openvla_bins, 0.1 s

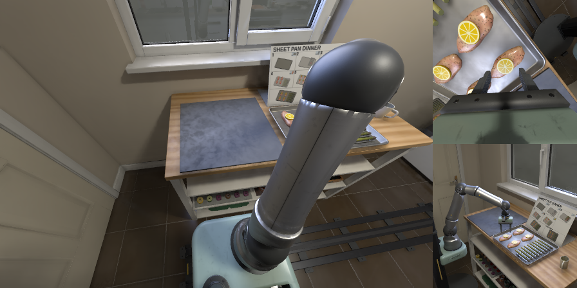R 403 -68 621, 0 64 77, -52 66 -54, 62. Base. Head -8 51. Camera 518, 0 -63 -77

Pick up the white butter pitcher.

128 127 127 128 128 128 144 128 128 128 128 128
